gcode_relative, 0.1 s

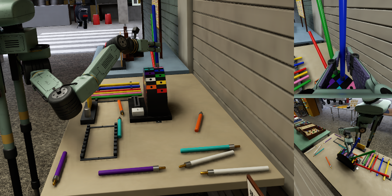R 754 110 1088, 71 67 -19, 70 -69 19, 18. Base. Camera 587 -1487 1351, 7 95 -30, 100 -9 -4

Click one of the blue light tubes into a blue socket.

G91 G1 X0.0 Y0.0 Z0.0 A0.0 B0.0 C0.0 S25.6
